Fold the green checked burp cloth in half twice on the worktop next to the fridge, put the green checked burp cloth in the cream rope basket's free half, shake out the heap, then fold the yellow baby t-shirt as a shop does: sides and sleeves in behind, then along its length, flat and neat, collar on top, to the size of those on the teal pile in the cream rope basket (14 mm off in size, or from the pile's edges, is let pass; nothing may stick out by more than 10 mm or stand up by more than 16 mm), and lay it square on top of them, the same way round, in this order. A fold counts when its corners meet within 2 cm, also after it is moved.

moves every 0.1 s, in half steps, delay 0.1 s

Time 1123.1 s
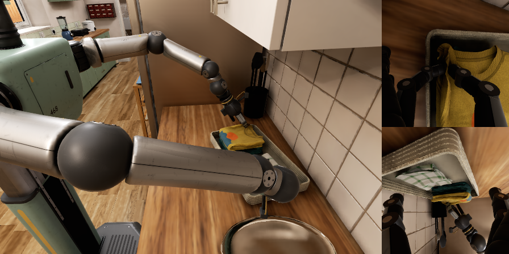C533 R549626362508571570401500512127t500425645i523602629m500574647r477603629e464544303 L559630456556583499519486403001t500512644i523417643m500493644r477412641e458542492

Li500503501
Li500502501
L498496500i500502501r500502501
L498494500i500502501r500503501
L500494500
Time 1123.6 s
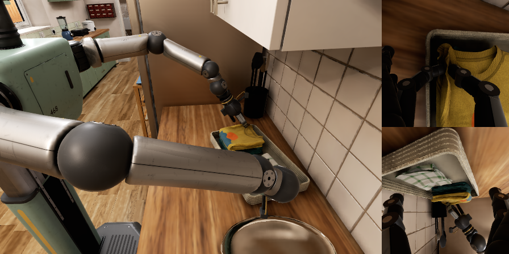C533 R549626362508571570401500512127t500425645i523602629m500574647r477603629e464544303 L559630456556583499519486403001t500512644i523420645m500493644r477417643e458542492

L500494500i500501500r500503501
L500496500i500501500r500503501
L500496500
L500498500
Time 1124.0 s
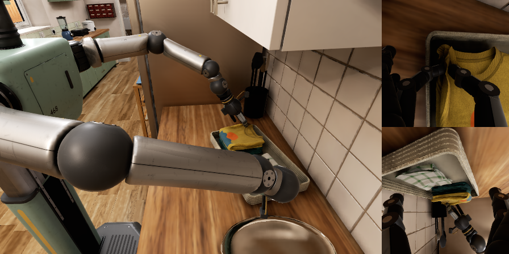C533 R549626362508571570401500512127t500425645i523602629m500574647r477603629e464544303 L560629456556583499519486403001t500512644i523422645m500493644r477421644e458542492

L502498500
L502498502
L502498502
hold
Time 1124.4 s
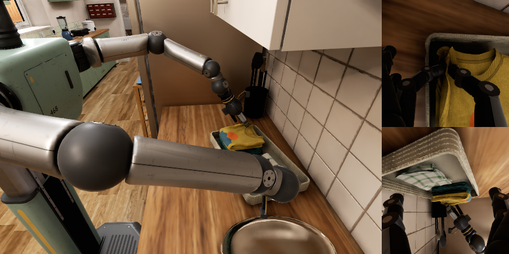C533 R549626362508571570401500512127t500425645i523602629m500574647r477603629e464544303 L561629457556583499519486403001t500512644i523423645m500493644r477422645e458542491

L500498500
L500498500
L500498500
hold
